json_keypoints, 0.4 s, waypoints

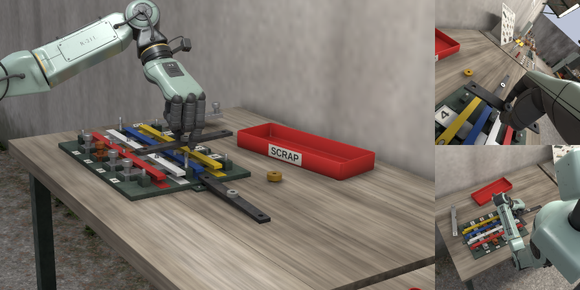R 542 -253 84, 0 -4 -100, -6 -100 4, 7, tips 19 37 148, 21 74 149, 9 53 76, -13 51 68. Base. Camera -262 -1365 501, 59 75 -30, 78 -62 1
{"arm": {"points": [541.9, -247.5, 204.2, 542.6, -239.0, 83.7, 541.1, -266.4, 84.9], "thumb": [19.2, 37.1, 147.9], "index": [21.3, 74.0, 149.3], "middle": [8.6, 53.4, 76.2], "ring": [-13.5, 50.6, 67.6]}, "base": [0.0, 0.0, 0.000]}

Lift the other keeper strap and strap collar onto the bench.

{"arm": {"points": [498.4, -283.3, 204.5, 497.4, -277.3, 84.2, 504.7, -295.9, 84.9], "thumb": [21.4, 58.6, 141.0], "index": [24.4, 54.9, 142.3], "middle": [8.6, 53.4, 76.1], "ring": [-13.4, 50.6, 67.4]}, "base": [-0.1, 0.0, 0.000]}
